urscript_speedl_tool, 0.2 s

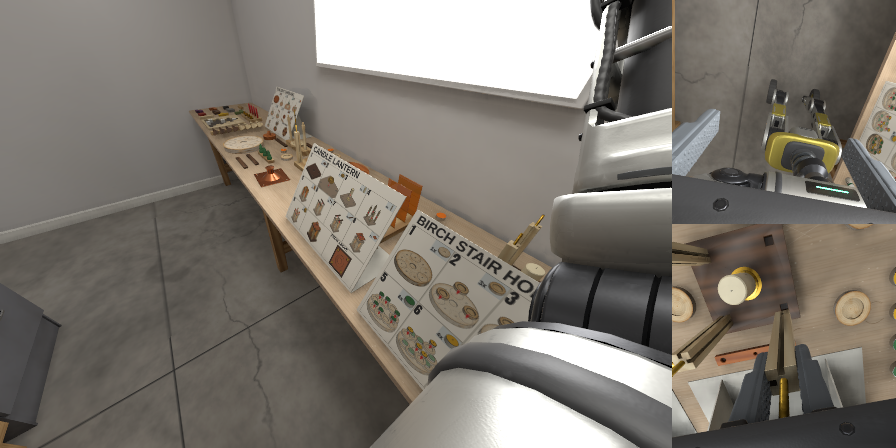R 475 318 269, 0 100 0, 58 0 -82, 22. L -277 -35 46, 0 100 0, 82 0 57, 110. Base. Head -35 40. Camera 1371, 0 64 77, 100 0 0

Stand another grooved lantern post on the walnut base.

speedl(in_tool([-0.002, -0.002, 0.131, 0.00, 0.00, 0.00]), a=5) # right
rq_move(255) # right
speedl(in_tool([0.000, 0.000, 0.000, 0.00, 0.00, 0.00]), a=5) # left
rq_move(0) # left
set_base([0.000, 0.000, 0.00])
set_head([0.00, 0.00])
